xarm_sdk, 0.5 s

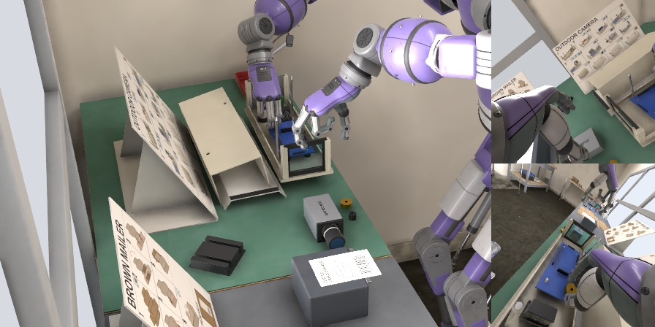R 507 -140 38, 1 -1 -100, 11 99 -1, 18, tips 16 30 124, 23 63 125, 6 63 125, -10 42 57. L 474 156 146, 0 0 -100, -100 1 0, 75, tips 15 -2 125, 24 -92 126, 6 -92 125, -10 -40 66. Base. Camera 908 1471 959, -17 -83 -53, -97 24 -6
right.set_servo_cartesian([506.5, -139.9, 38.3, -179.5, 0.4, 173.7])
right.set_gripper_position(157)
right.move_thumb(16.2, 30.2, 123.9)
right.move_index(23.4, 63.1, 124.9)
right.move_middle(6.2, 62.8, 124.8)
right.move_ring(-10.2, 41.9, 56.8)
left.set_servo_cartesian([473.5, 156.1, 146.1, -179.8, 0.3, -90.5])
left.set_gripper_position(660)
left.move_thumb(14.7, -2.1, 124.7)
left.move_index(23.8, -91.8, 125.6)
left.move_middle(6.5, -91.6, 125.4)
left.move_ring(-9.8, -40.2, 65.7)
base.move(0.0, 0.0, 0.0)

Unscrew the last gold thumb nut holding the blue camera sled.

right.set_servo_cartesian([506.9, -138.7, 39.2, -179.8, -0.1, 221.1])
right.set_gripper_position(24)
right.move_thumb(15.8, 41.7, 120.9)
right.move_index(22.4, 58.0, 123.7)
right.move_middle(6.2, 56.5, 122.3)
right.move_ring(-10.2, 42.8, 55.9)
left.set_servo_cartesian([473.7, 156.1, 146.0, -179.8, 0.2, -90.5])
left.set_gripper_position(664)
left.move_thumb(14.8, -1.9, 124.7)
left.move_index(23.7, -92.2, 125.6)
left.move_middle(6.4, -91.8, 125.4)
left.move_ring(-9.7, -40.2, 65.8)
base.move(0.1, -0.2, 0.0)
